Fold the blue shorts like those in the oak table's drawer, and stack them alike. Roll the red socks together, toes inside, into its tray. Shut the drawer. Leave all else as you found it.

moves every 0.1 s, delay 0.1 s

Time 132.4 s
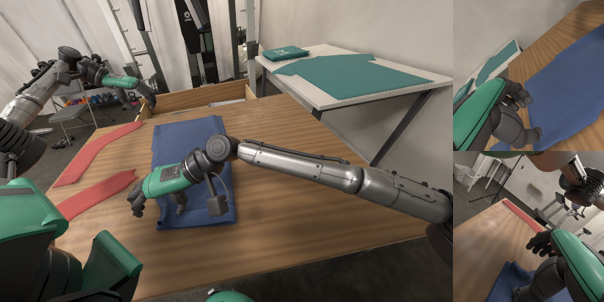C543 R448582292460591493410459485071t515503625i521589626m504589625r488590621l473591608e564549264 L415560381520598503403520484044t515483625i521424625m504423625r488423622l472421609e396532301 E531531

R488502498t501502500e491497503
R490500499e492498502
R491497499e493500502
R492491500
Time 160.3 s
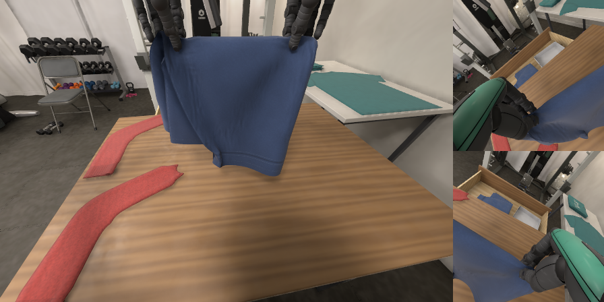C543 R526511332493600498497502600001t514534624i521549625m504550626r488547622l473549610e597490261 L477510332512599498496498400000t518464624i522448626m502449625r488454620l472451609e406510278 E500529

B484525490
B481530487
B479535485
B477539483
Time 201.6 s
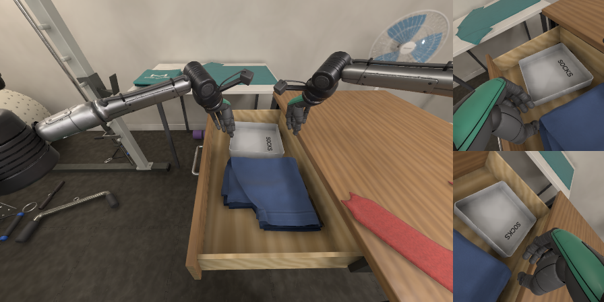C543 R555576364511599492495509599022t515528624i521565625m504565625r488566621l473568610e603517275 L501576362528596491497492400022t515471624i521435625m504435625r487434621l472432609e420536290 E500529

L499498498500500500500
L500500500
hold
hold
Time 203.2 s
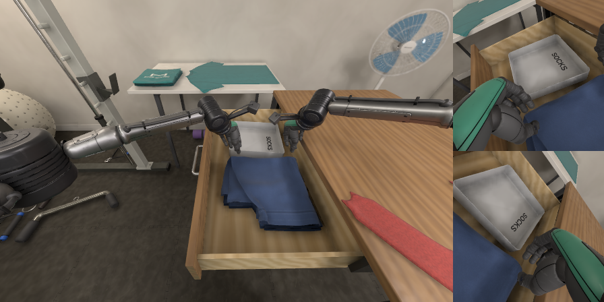C543 R557598363517598494495507600022t515528624i521565625m504565625r488566621l473568610e603524277 L509598362531595492497493400022t515471624i521435625m504434625r487434621l472432609e424545291 E500529

R501527499500500498500 L503526499500500499500e503513499
R500526500500500498500 L503525500501500498500e503512499
R500525501 L502524500
R500525499501500499500 L501525499
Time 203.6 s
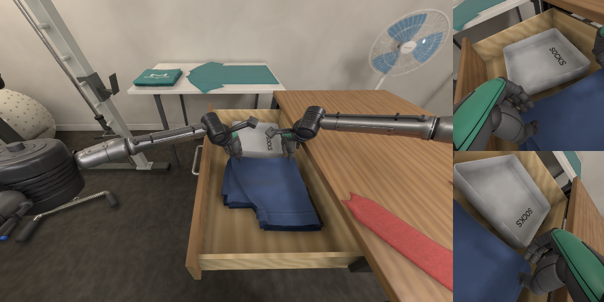C543 R558610363519598494495507600022t515528624i521565625m504565625r488566621l473568610e601528279 L510609362532594493497493400022t515471624i521435625m504434625r487434621l472432609e425550290 E500529

R500523500 L500523499
R500521500 L499522500
R500517500 L500517500
R500512500 L500512500
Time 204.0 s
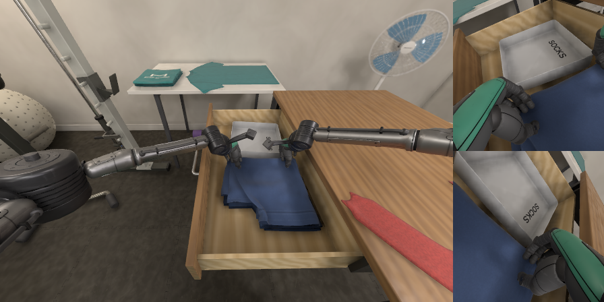C543 R557618363519598494495507600022t515528624i521565625m504565625r488566621l473568610e599532280 L510617361532594493497494400022t515471624i521435625m504435625r487434621l472432609e427555289 E500529

Ri500501501 L500506500
R501505499
R501505499i500503502m500501501
Ri500504502r499500501
Ri501505502
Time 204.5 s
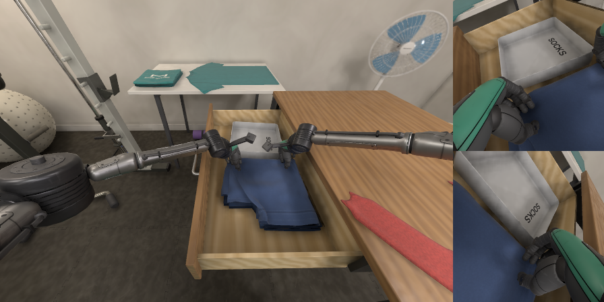C542 R557618364519598496495506600020t515528624i521562625m504565625r487566622l473568610e599533281 L510618362532594493497494400022t515471624i521435625m504435625r487434621l472432609e427555290 E500529

Ri501506502
Ri501507501
Ri501508501
Rm500502501
Ri501508502r500500499
Ri500508502 Lm499499501r500501501
R501502499t500495500i500514502m500507501r501506499l500505500 L500498500t500506500i501495500m499494501r501495501l500495500
R501497499t500489500i500522501m500514500r501513500l500511500e499494501 L500493500t500511501i501488500m499486501r501488500l500489500
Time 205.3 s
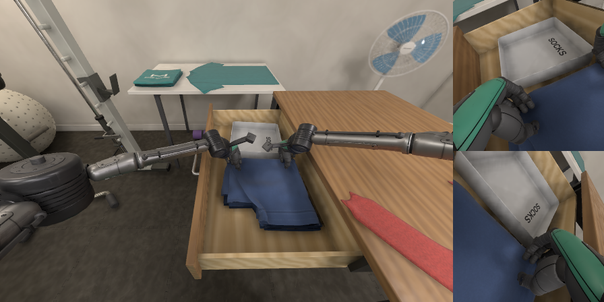C543 R557618363519598496495506600021t515528624i521564625m504566625r487566621l473568610e600532281 L510618362532594493497494400022t515471624i521434625m504435625r487434622l472432609e427555290 E500529

R500490499t500489500i500524500m501516500r501515500l500511500 L499485500t500512500i500485499m500484500r501485499l500489500
R499482499i500518498m500510499r500507500 L497476500i500492500m500487499r500491499e494487502
R498473499i500504499m500501500r500501500 L495468499i499499500m501498500r499498500e491482501
R497467497i500492500m500497500 L493462498t500501500m501503500r499502500
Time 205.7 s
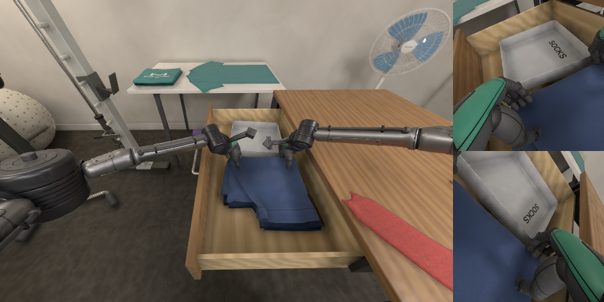C543 R557612363519598495495506600053t515517624i521589625m504581625r488579621l473579610e600528279 L509609361532594493497494400049t515484624i521421625m504418625r488420621l472420609e424551289 E500529

R497464497i500489501m500496500 L492460495500500501500m500505500
R496462496500500501500 L490457492500500503500
R496460494500500502500i500496500 L488454487501500505500m500501500
R496458489500500503500e511484487 L486453483502500506500e484474497
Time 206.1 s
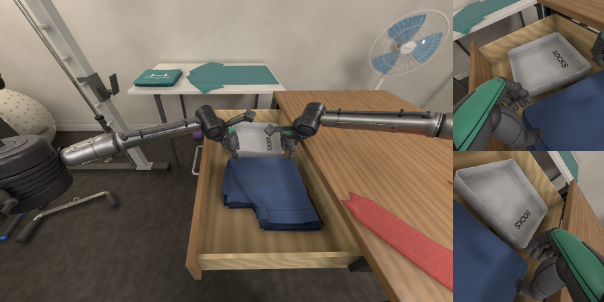C543 R556599361518598495495506600047t515516624i521578626m504577625r488579621l473580610e603523276 L505595359530595494498494400046t515484624i521423625m504422625r487422621l472420609e419543289 E500529

R497457485501499504500e513484484 L483455480502500506500e482474495
R498459483501499504500e514486482 L480460480501500506500e482477493
R500462482501499504500 L477466483501499505500e482481492
R502466482500498504500 L474471487500497504500
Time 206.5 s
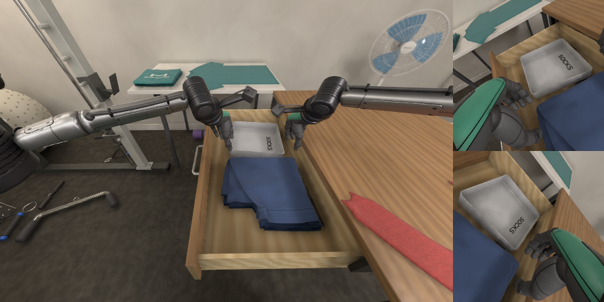C543 R555580355513599497494504600046t515516624i521577625m504577625r488578621l473580610e609518269 L497576351522598497499497400046t515484624i521423625m504422625r487422621l472420609e411534286 E500529

R504471481500494503500 L471475488500495503500
R506473482500489503500 L470474489500494503500
R508475481500485502500 L468476488500494503500
R509475481499484502500 L466476487500494502500
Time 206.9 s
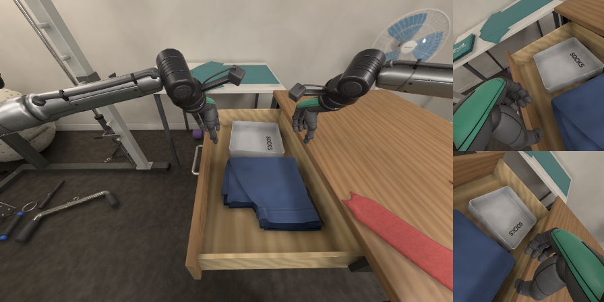C543 R557568347509600499481503598046t515516624i521577625m504577625r488578621l473580610e616518260 L485565346518598499507498400046t515484624i521423625m504422625r487422621l472420609e403529281 E500529

R510476480499484502500 L464478486499494502500
R511477479499484503500e513503476 L462479486499494503500e476491479
R513478478499484503500 L460480486500495503500e478491478
R515478477500484502500 L458480485500495503500e475493474
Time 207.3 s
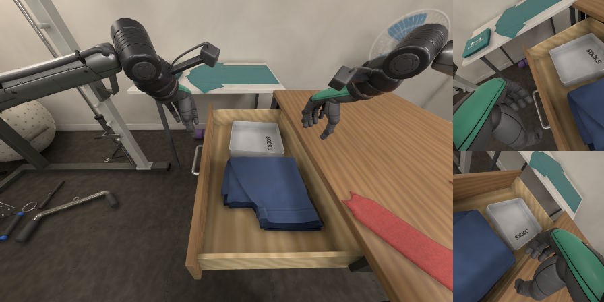C543 R561560340507600500462503592046t515516624i521577625m504577625r488578621l473580610e621519250 L472558341516599500514498401046t515484624i521423625m504422625r487422621l472420609e394526273 E500529

R516480476500484502500 L457483483500494502500e475497472
R517482476499484502500 L455484483500494502500e476499470
R518483476499484502500 L453485483500494502500e478498468
R520485475499484502500 L451487483500494503500
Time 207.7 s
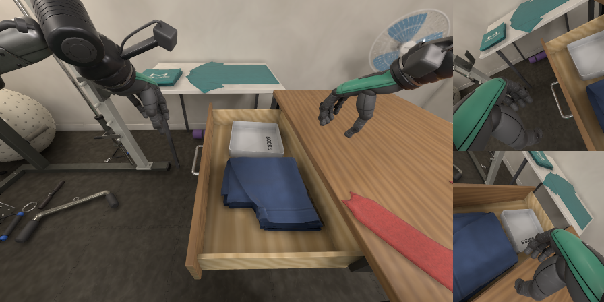C543 R569552330504600501440502580046t515516624i521577625m504577625r488578621l473580610e626524241 L451550333513599502523499403046t515484624i521423625m504422625r487422621l472420609e384526260 E500529

R521488474499484502500 L451490482499494503500
R522489475499485502500 L452491483500495502500
R521492478500487502500 L456494484500495502500
R519495480500489501500 L460496485500496502500
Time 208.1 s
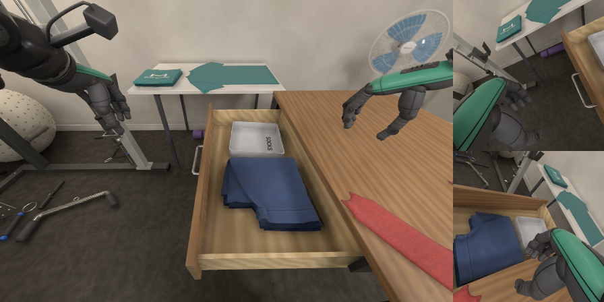C543 R576547321501600501426501568046t515516624i521577625m504577625r488578621l473580610e628528233 L434547327511599503530500405046t515484624i521423625m504422625r487422621l472420609e376527246 E500529

R516496483499491501500 L467498488499497502500
R513498487499492501500 L474499491499497501500
R509499492 L483500494
R504500496499498500500 L492500497
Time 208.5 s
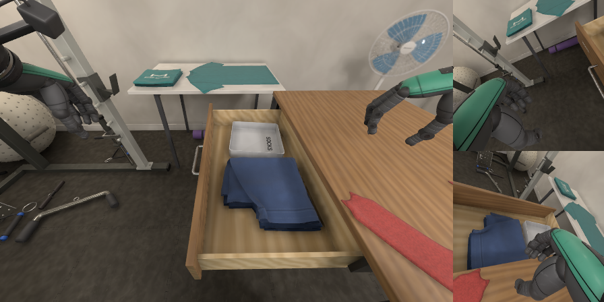C543 R583546315500600501418499558046t515516624i521577625m504577625r488578621l473580610e628531229 L421546322509600503535500406046t515484624i521423625m504422625r487422621l472420609e374529237 E500529

hold
hold
R500500501
hold
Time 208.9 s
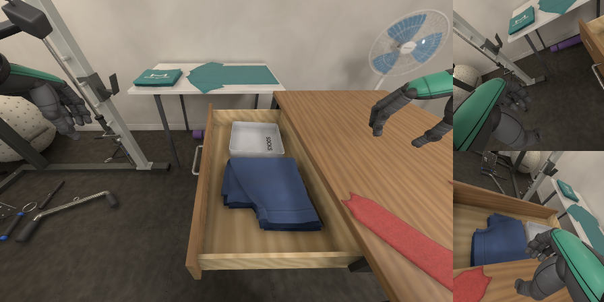C543 R583546314500600500418500557046t515516624i521577625m504577625r488578621l473580610e628531230 L421546321509600503535500406046t515484624i521423625m504422625r487422621l472420609e373529236 E500529

hold
B497500500
B486500499
B470499499
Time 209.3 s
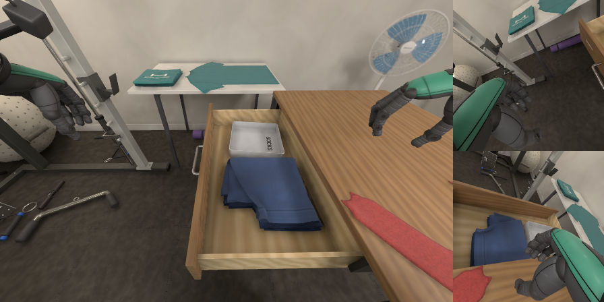C543 R583546314500600500418500557046t515516624i521577625m504577625r488578621l473580610e628531228 L421546321509600502535499406046t515484624i521423625m504422625r487422621l472420609e373529235 E500529

R500498495501500500500 B454499498
L500495493 B444499498
B441499497
R500499499 B446499497
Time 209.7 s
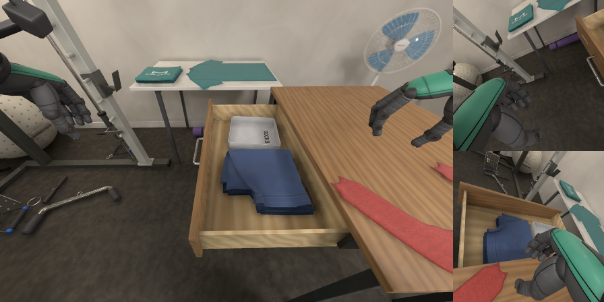C543 R583546315500600500418500557046t515516624i521577625m504577625r488578621l473580610e628531227 L420546322509600503535500406046t515484624i521423625m504422625r487422621l472420609e373529234 E500529

B456499498
B471500499
B488499500
B499496499
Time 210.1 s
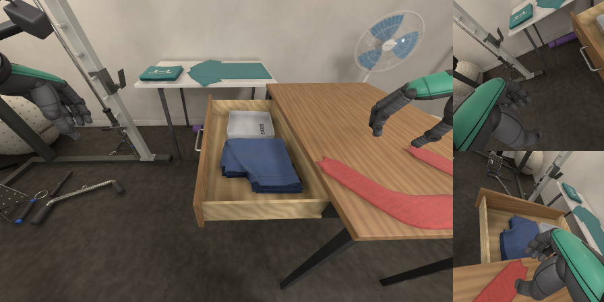C542 R583546315500600501418500557046t515516624i521577625m504577625r488578621l473580610e628531231 L421546322509600503535500406046t515484624i521423625m504422625r487422621l472420609e373530238 E500529

B503490498
B502483497
B501476497
B501469496
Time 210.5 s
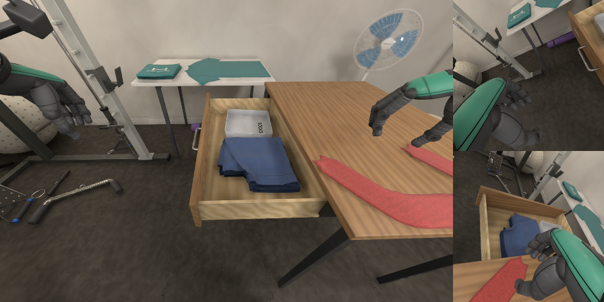C543 R583546314500600500418500557046t515516624i521577625m504577625r488578621l473580610e631531229 L421547321509600502535499406046t515484624i521423625m504422625r487422621l472420609e376529236 E500529

B502462495
B503456494
B503451493
B503446492
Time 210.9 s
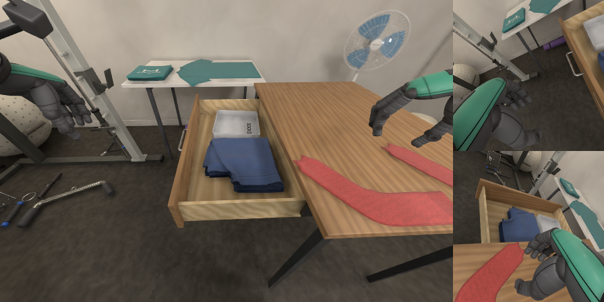C543 R583546314500600500418500557046t515516624i521577625m504577625r488578621l473580610e629531229 L421546322509600503535499406046t515484624i521423625m504422625r487422621l472420609e374529236 E500529

B503442492
B504438491
B504434491
B504431490
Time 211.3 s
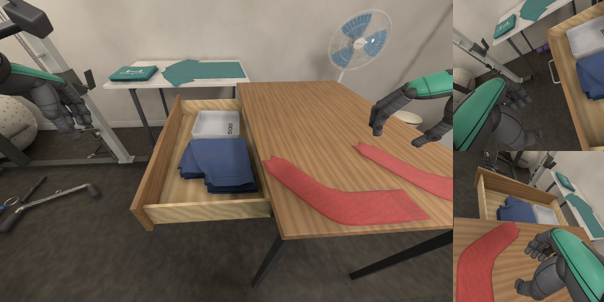C543 R583546315500600500418500557046t515516624i521577625m504577625r488578621l473580610e629531230 L421546322509600503535500406046t515484624i521423625m504422625r487422621l472420609e374529237 E500529

B504430490
B505429490
B505428490
B504428490
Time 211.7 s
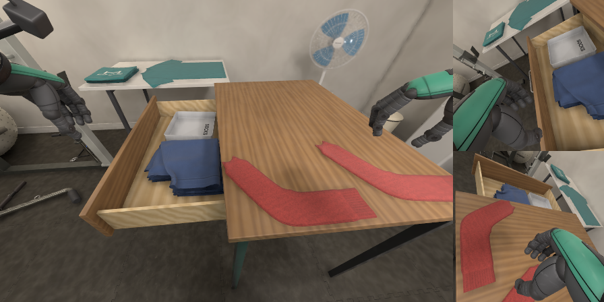C543 R583546315500600500418500557046t515516624i521577625m504577625r488578621l473580610e632531230 L421546322509600503535500406046t515484624i521423625m504422625r487422621l472420609e377529238 E500529

L500500500 B504429490
B504431490
B504433490
B504436491
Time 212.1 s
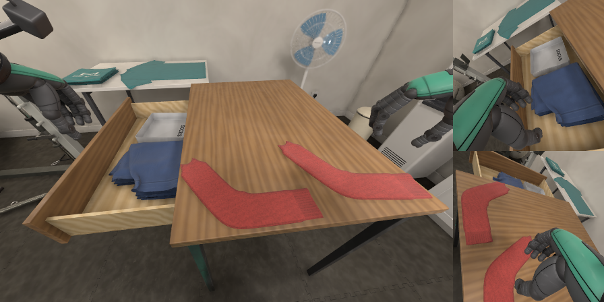C543 R583546314500600500418500557046t515516624i521577625m504577625r488578621l473580610e628531229 L420546322508600503535500406046t515484624i521423625m504422625r487422621l472420609e373529236 E500529

B504440492
B504444492
B503449492
B503454493
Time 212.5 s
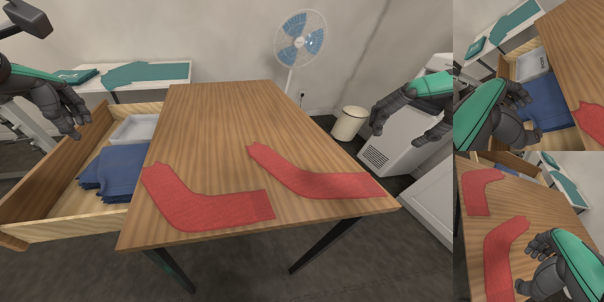C543 R583546314500600500418500557046t515516624i521577625m504577625r488578621l473580610e628531229 L420546322508600503535500406046t515484624i521423625m504422625r487422621l472420609e373529236 E500529

B502461495
B502467496
B502473496
B502480497
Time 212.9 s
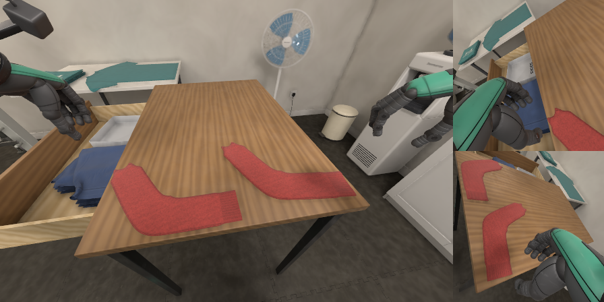C543 R583546314500600500418500557046t515516624i521577625m504577625r488578621l473580610e629531229 L420546322508600503535500406046t515484624i521423625m504422625r487422621l472420609e374529237 E500529

B501487498
hold
hold
hold
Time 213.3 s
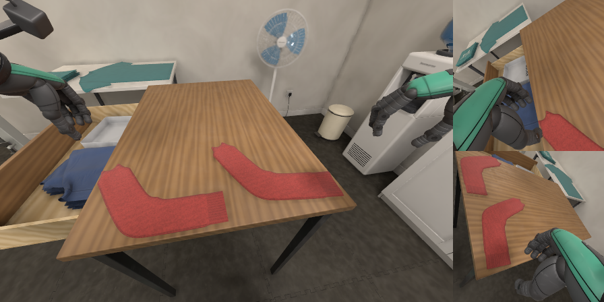C543 R583546314500600500418500557046t515516624i521577625m504577625r488578621l473580610e628531229 L420546322508600503535500406046t515484624i521423625m504422625r487422621l472420609e373529236 E500529

hold
hold
hold
hold
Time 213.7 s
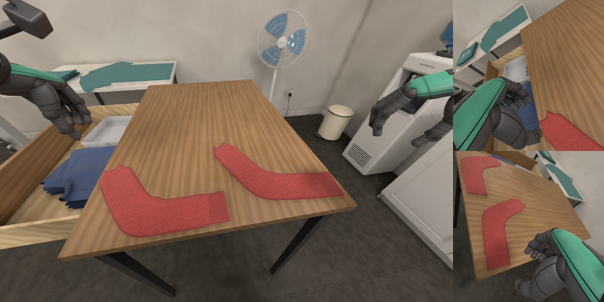C543 R583546314500600500418500557046t515516624i521577625m504577625r488578621l473580610e628531229 L420546322509600503535500406046t515484624i521423625m504422625r487422621l472420609e373529236 E500529

hold
E500501
E500515
E500540
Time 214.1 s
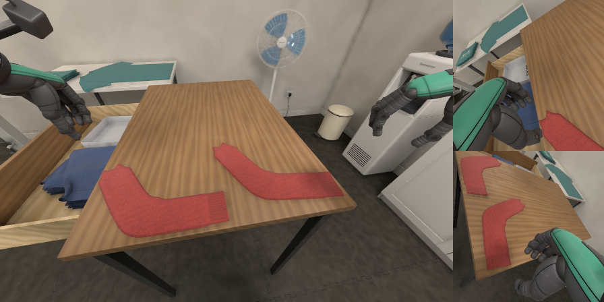C543 R583546315500600500418500557046t515516624i521577625m504577625r488578621l473580610e629531230 L420546322509600503535500406046t515484624i521423625m504422625r487422621l472420609e374529237 E500529

E500563
E500569
E500553
hold
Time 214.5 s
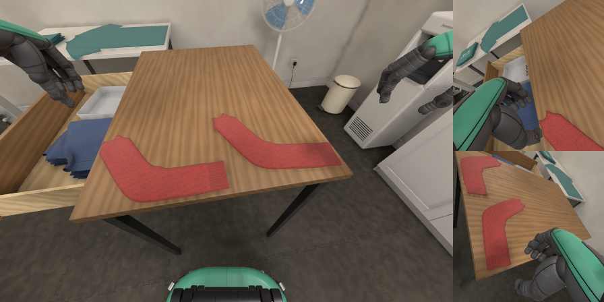C556 R583542317500600500418500557046t515516624i521577625m504577625r488578621l473580610e628526232 L420542325509600503535500406046t515484624i521423625m504422625r487422621l472420609e373525240 E500542

hold
hold
hold
hold
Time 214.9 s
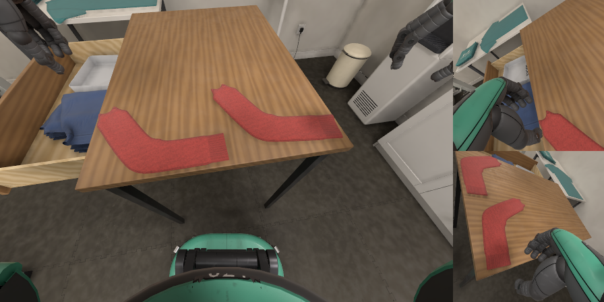C560 R583541318500600500418500557046t515516624i521577625m504577625r488578621l473580610e628525233 L420541326509600503534500406046t515484624i521423625m504422625r487422621l472420609e373524241 E500546

hold
R494500499500499500500t500502500i500498500m500499500r500498500 L500501500500499500500t500498500i500502500m500502500r500502500l500501500
R487500497500497500500t500505500i500497500m500498500l500499500 L500503500t500495500i500503500
R479500495500495500500t500501500i500499500m500499500l500500499 L499506500500498501500t500499500i500501500r500501500
R474500494500493500500l500499500 L499508500500496501500l500501500
R468502494500492500500 L499510500499495501500t500501500
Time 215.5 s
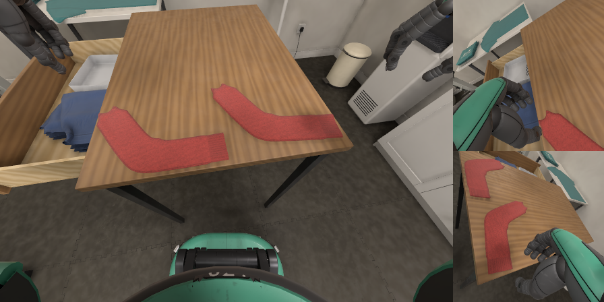C560 R577541317500600500415500553042t515519624i521575625m504576625r488577621l473579609e628524235 L420542326508600503537500407042t515481624i521425625m504424625r487424621l472421609e373524241 E500546

R463503493500491500500 L499511500499495501500
R460505492500490500500 L499512500500495501500
R459506492500489500500 L499512500500495501500
R459507492500489500500 L499513500500494501500
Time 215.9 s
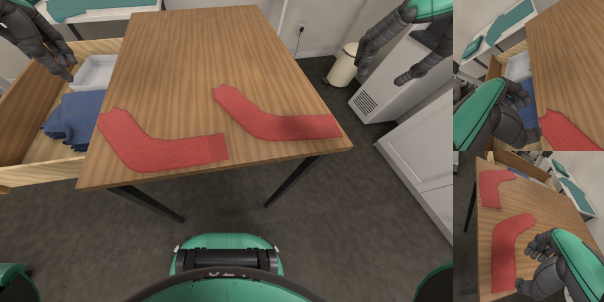C560 R562543314500600500409500542043t515518624i521576625m504576625r488577621l473579610e627521240 L420547326506600503543500410043t515482624i521424625m504424625r487424621l472422609e373525241 E500546

R459508492500490501500 L499513500499494501500
R460510493500490501500e494489516 L499513500499494501500
R461511493500490500500 L500513500500495501500
R461511493500489500500 L500514500500495501500
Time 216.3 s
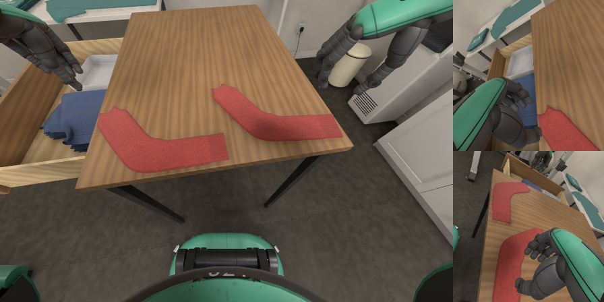C560 R546546311500600500404500528043t515518624i521576625m504576625r488577621l473578610e625517248 L419552326505600502551499414043t515482624i521424625m504424625r487424621l472422609e374525242 E500546

R461511493500489500500 L499514500500495501500
R462512493500489501500 L499513500499494501500
R462512493501490501500 L500513500499494501500
R463513494501490500500 L500513500500494501500
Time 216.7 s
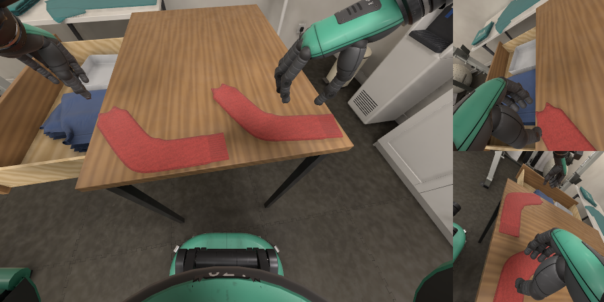C560 R530551308500600500401500512043t515518624i521576625m504576625r488577621l473578610e620514258 L419558326503600502557500418043t515482624i521424625m504424625r487424621l472422609e374526244 E500546

R463514494500491500500e483490526 L500514500500495501500
R463515494500492500500e480491527 L500515500499495501500
R464517494500493500500e480494526 L500514500499496501500
R465520494500494500500e480496525 L501515499499497501500
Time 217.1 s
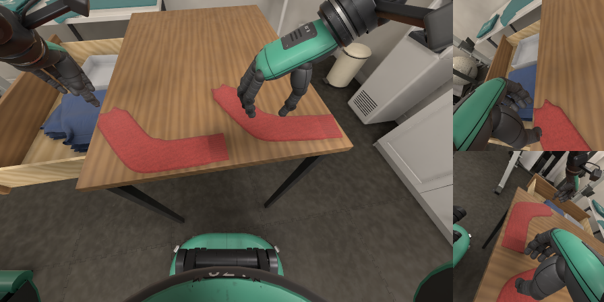C560 R515557305501600500400501500043t515518624i521576625m504576625r488577621l473578610e612511269 L419564326502600501563500422043t515482624i521424625m504424625r487424621l472422609e375527246 E500546

R466522495500494501500e478499525 L501514500500497501500
R468523495501494501500e477500524 L500513500
R470524496500494500500 L500514500500498500500
R473521496501495500500 L500511500500498500500
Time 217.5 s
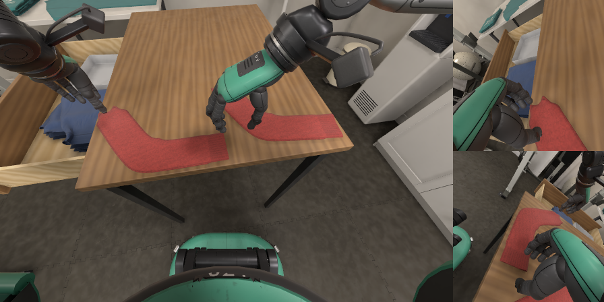C560 R501566302500600500400500491043t515518624i521576625m504576625r488577621l473578610e602510279 L419570326500600501566500424043t515482624i521424625m504424625r487424621l472422609e375528247 E500546

R477520496500496500500 L500511499499498500500
R482515497500497501500 L500508500
R487511498500497501500 L500506500500499500500
hold
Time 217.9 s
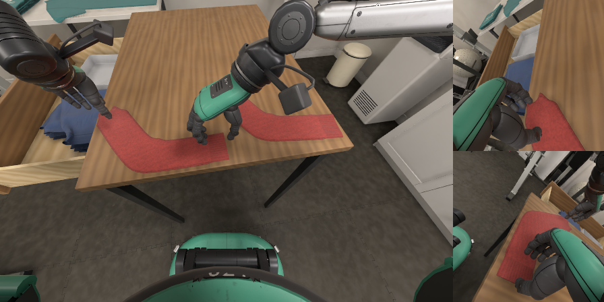C560 R492574301500600499401500485043t515518624i521576625m504576625r488577621l473578610e596512285 L419574326500600500567500426043t515482624i521424625m504424625r487424621l472422609e375529247 E500546

R498501500
hold
R500500500
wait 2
R500501500 L501502500
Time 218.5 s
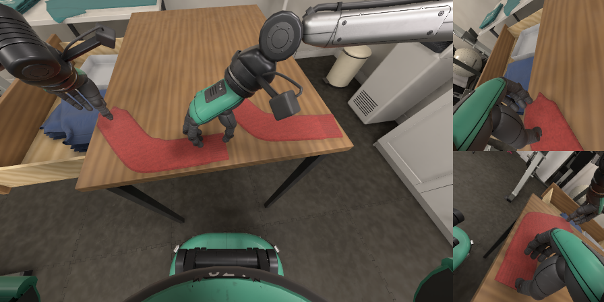C560 R491575301500600500401500484043t515518624i521576625m504576625r488577621l473578610e595512285 L419574326500600500568500426043t515482624i521424625m504424625r487424621l472422609e375529247 E500546

R500503500 L501503500
R500505500 L501505499
R499507500 L501506499
R499507500e497497501 L501508499
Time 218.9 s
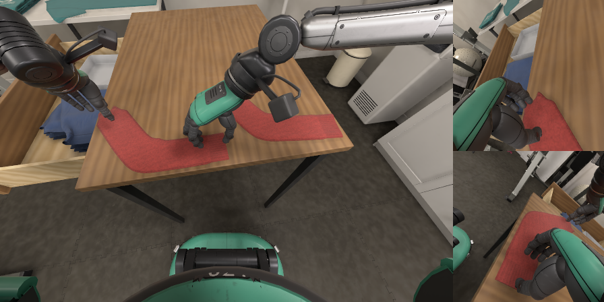C560 R491576301500600500401500484043t515518624i521576625m504576625r488577621l473578610e595513286 L419576326500600500568500426043t515482624i521424625m504424625r487424621l472422609e375530247 E500546

R499507500e497497501 L501508500
R499507501e499500501 L501507499
R499508500e498503502 L501507499
R499507500e498503502 L501507500
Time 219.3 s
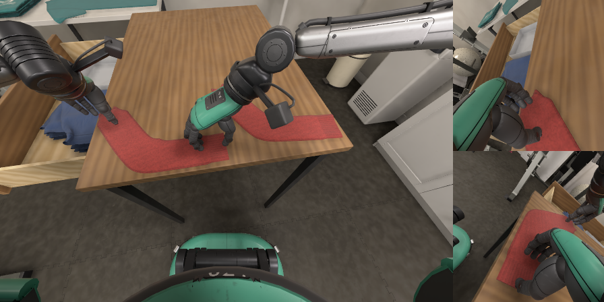C560 R491580301500600500401500484043t515518624i521576625m504576625r488577621l473578610e594513286 L420579326500600500568500426043t515482624i521424625m504424625r487424621l472422609e375530248 E500546

R499507500e498503502 L501507500
R499506500e498504502 L501506499
R500504501 L501504499
R500502500
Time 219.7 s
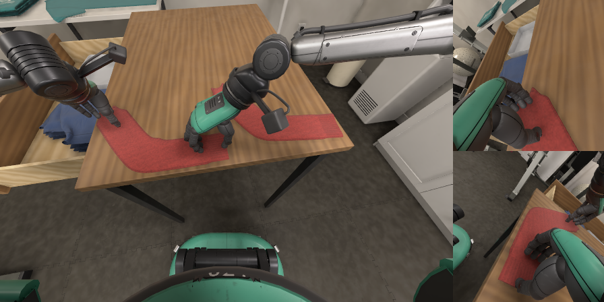C560 R490582301500600500401500484043t515518624i521576625m504576625r488577621l473578610e593514287 L420582325500600500568500426043t515482624i521424625m504424625r487424621l472422609e375531248 E500546

hold
L500500500
hold
hold
hold
